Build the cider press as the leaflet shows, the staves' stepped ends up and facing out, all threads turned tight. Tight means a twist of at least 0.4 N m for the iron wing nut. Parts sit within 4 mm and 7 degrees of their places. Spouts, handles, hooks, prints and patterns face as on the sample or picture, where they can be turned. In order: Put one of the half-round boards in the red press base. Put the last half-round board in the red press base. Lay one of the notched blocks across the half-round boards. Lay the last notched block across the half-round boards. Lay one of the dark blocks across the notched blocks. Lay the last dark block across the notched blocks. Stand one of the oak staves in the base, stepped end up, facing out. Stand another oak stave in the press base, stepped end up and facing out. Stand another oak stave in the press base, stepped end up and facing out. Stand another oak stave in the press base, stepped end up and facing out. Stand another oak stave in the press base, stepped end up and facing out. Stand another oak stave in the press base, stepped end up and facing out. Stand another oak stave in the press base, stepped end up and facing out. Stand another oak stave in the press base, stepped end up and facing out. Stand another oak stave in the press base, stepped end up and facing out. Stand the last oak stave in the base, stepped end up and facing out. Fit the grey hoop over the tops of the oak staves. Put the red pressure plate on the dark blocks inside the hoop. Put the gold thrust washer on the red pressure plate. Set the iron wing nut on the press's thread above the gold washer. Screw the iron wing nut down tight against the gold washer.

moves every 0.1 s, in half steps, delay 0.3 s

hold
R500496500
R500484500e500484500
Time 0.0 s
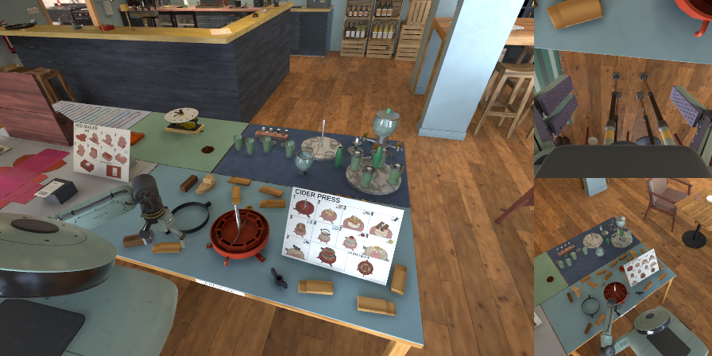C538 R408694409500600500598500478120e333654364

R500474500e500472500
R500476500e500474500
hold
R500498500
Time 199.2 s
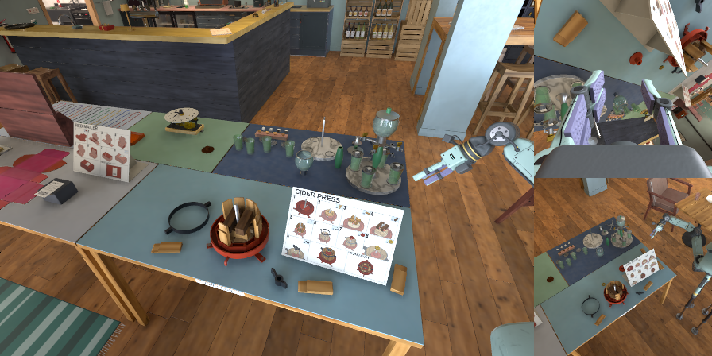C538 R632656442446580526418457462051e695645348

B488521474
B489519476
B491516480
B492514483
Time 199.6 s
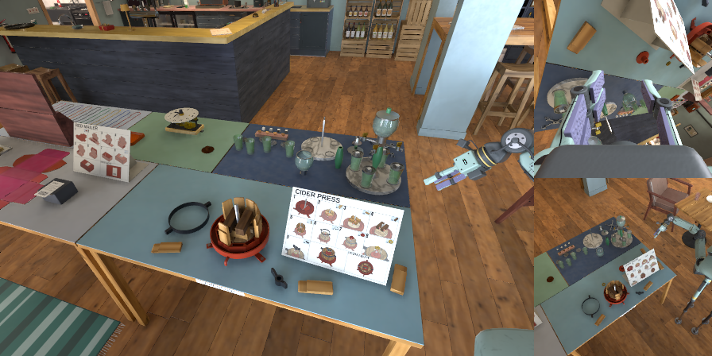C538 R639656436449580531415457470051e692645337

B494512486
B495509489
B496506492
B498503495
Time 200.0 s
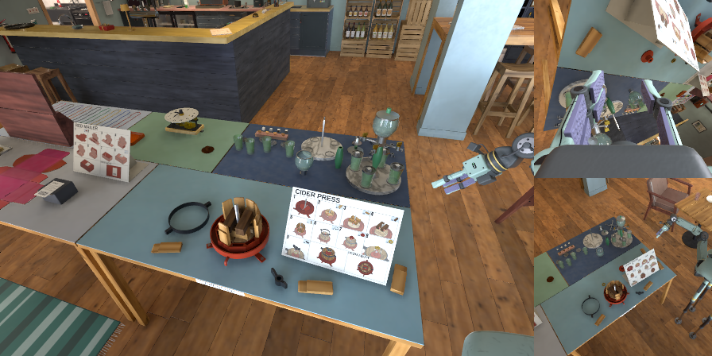C538 R643656432451580534413457475051e691645330

hold
hold
hold
hold
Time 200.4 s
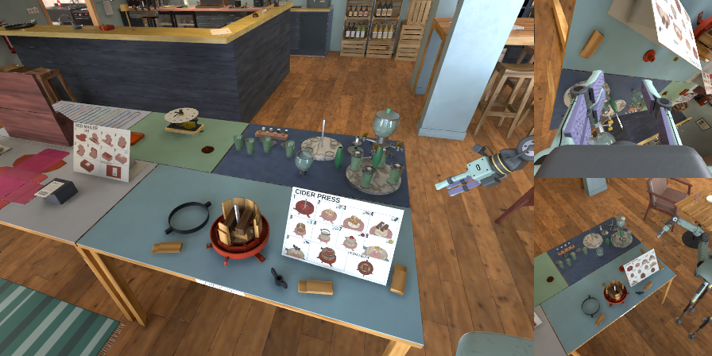C538 R644656430452580535412457477051e690645328

R491522492490504497500e504516509
R484548484480508495500e507536523
R477570479471510494500e503534525
R474578473467512492500e498516520
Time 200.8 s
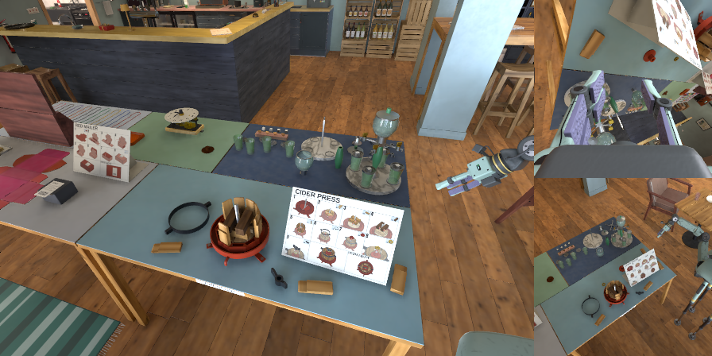C538 R644657430452581535412458478051e690646329

R471580471466512491500e492502516
R471580471464512490500
R471582471463512492500
R471582471463512492500
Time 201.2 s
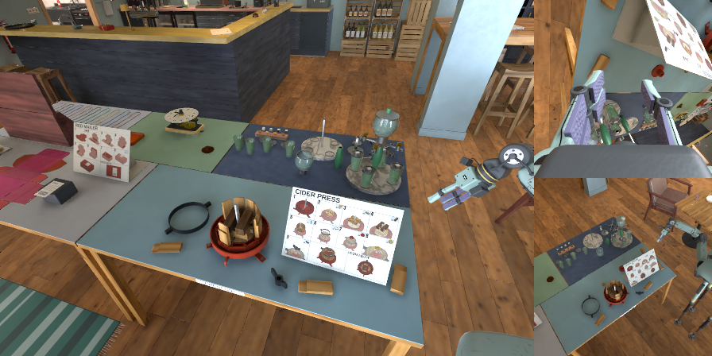C538 R639672425459589520409459494051e690650334

R474580470466514491500
R471580471466514491500
R469582470463512492500
R469580470463512492500
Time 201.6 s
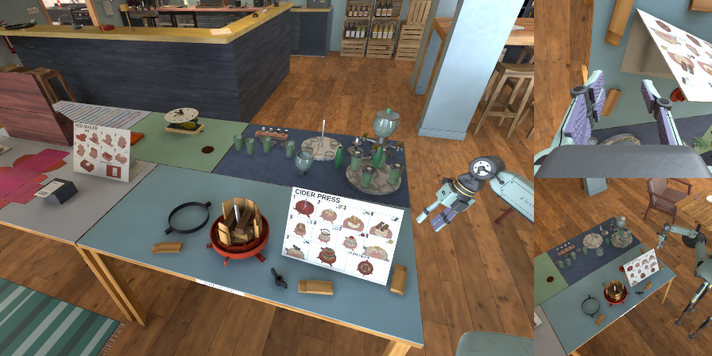C538 R633690419466594498407466513051e688651339

R467578469464512490500
R466576468464512490500
R465572469466512491500
R467570469466512491500
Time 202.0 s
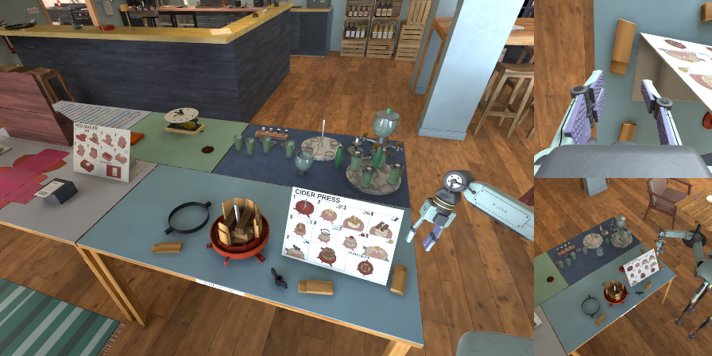C538 R625710411471592473407481532051e684656347

R468562472470512491500e475520534
R474546477478510494500e478510524
R485524486488504497500
hold
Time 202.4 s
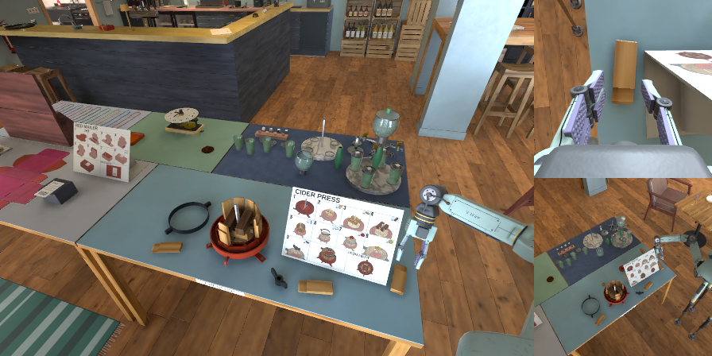C538 R619723405474585455409495542051e678662355

R502500501500500500500
hold
R500500500
hold
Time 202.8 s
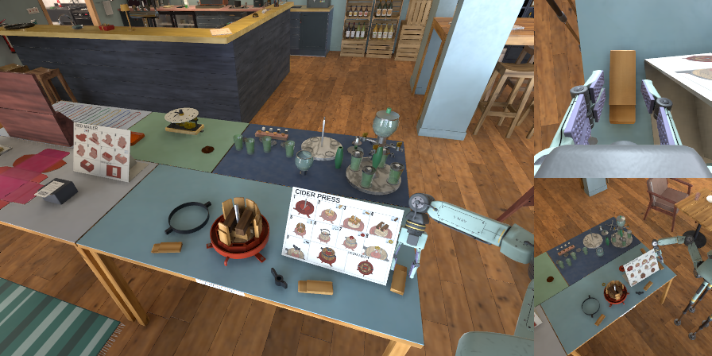C538 R616728403474582449411500545051e677663357

R500506500
R500520500
R498528499
R498528499
R500520500
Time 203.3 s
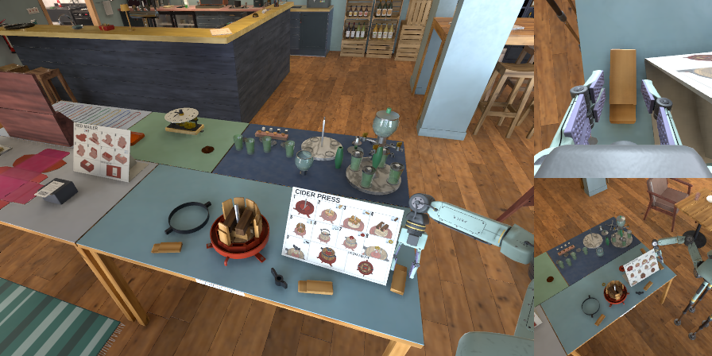C538 R616730403474582449411500545051e677664357

hold
hold
R500498500500500500460
R500500500500500500460
